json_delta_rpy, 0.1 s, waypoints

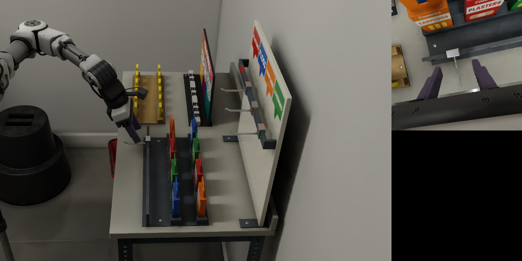R 643 80 77, 41 -1 -91, 0 -100 1, 56. Base. Camera 677 -1064 971, 10 79 -61, 99 -8 6

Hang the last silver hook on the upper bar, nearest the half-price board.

{"arm": {"position": {"x": -8.4, "y": 3.2, "z": -14.9}, "rotation": {"roll": 0.2, "pitch": 0.3, "yaw": 0.2}}, "base": {"forward": -0.2, "left": 0.0, "turn_left": 0.0}}
